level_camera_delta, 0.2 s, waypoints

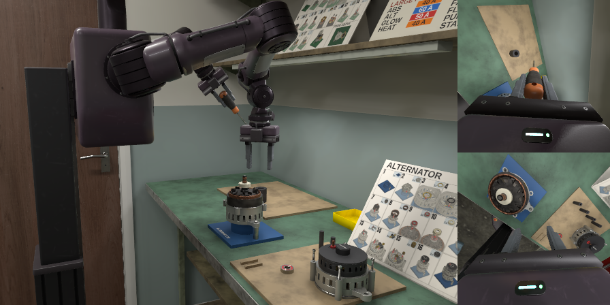R 94 239 1155, 0 100 -1, 93 0 -37, 54. L -3 57 1494, 59 77 26, 80 -60 -2, 32. Base. Camera 494, 0 17 99, 100 0 0

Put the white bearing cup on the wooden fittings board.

R480499545500500500500 L500500500500500500492 B500500500
